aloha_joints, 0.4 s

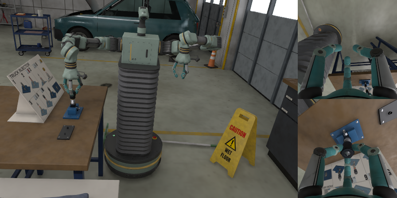R joints 104 41 -105 62 -114 110 -142, 603 -370 138, 0 0 -100, 59 -80 0, 26, tips 0 -21 146, 19 10 146, -18 11 146. L joints 119 54 -98 114 -110 120 46, 417 271 224, 0 0 -100, 90 45 0, 33, tips 0 24 146, 21 -12 147, -22 -13 147. Torso joints 343. Base. Camera 1850 2 711, -90 5 -42, 2 100 8
[2.073, 0.943, -1.713, 1.993, -1.913, 2.095, 0.799, 0.24, 0.000, 0.024, 0.146, 0.021, -0.012, 0.147, -0.022, -0.013, 0.147, 1.814, 0.720, -1.828, 1.085, -1.983, 1.914, -2.482, 0.19, 0.000, -0.021, 0.146, 0.019, 0.010, 0.146, -0.018, 0.011, 0.146, 0.343, 0.000, 0.000, 0.000]

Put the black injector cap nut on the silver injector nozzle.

[2.073, 0.944, -1.713, 1.993, -1.913, 2.095, 0.800, 0.24, 0.000, 0.024, 0.146, 0.021, -0.013, 0.147, -0.022, -0.013, 0.146, 1.792, 0.724, -1.821, 1.092, -1.983, 1.890, -2.466, 0.08, 0.000, -0.008, 0.141, 0.004, 0.000, 0.137, -0.003, 0.002, 0.138, 0.343, 0.000, 0.000, 0.000]
